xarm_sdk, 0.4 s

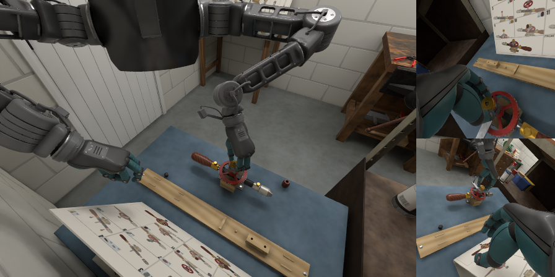R 486 -124 192, 0 0 -100, 18 98 0, 42, tips 15 18 124, 23 76 125, 6 76 125, -10 40 66. L 466 198 119, 0 0 -100, -97 -25 0, 20, tips 15 -28 124, 23 -64 125, 5 -62 125, -10 -42 56. Base. Camera 784 28 614, -66 16 -73, 23 97 1
right.set_servo_cartesian([485.8, -124.3, 191.9, 180.0, 0.2, 169.7])
right.set_gripper_position(375)
right.move_thumb(15.4, 18.2, 124.3)
right.move_index(23.5, 75.6, 125.4)
right.move_middle(5.9, 75.6, 125.3)
right.move_ring(-10.1, 40.4, 65.6)
left.set_servo_cartesian([465.5, 197.6, 118.9, 179.8, 0.2, -75.5])
left.set_gripper_position(174)
left.move_thumb(15.1, -28.2, 124.0)
left.move_index(23.4, -63.9, 125.5)
left.move_middle(5.4, -61.9, 124.8)
left.move_ring(-9.8, -42.3, 55.9)
base.move(0.0, 0.0, 0.0)

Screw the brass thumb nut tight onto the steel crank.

right.set_servo_cartesian([485.7, -124.8, 192.5, 180.0, 0.2, 169.7])
right.set_gripper_position(376)
right.move_thumb(15.3, 18.4, 124.3)
right.move_index(23.5, 75.5, 125.4)
right.move_ring(-10.1, 41.0, 65.3)
left.set_servo_cartesian([464.4, 197.7, 119.2, 179.8, 0.0, -118.4])
left.set_gripper_position(41)
left.move_thumb(16.3, -46.7, 119.0)
left.move_index(21.8, -51.8, 121.9)
left.move_middle(5.5, -54.3, 121.3)
left.move_ring(-9.8, -42.8, 55.4)
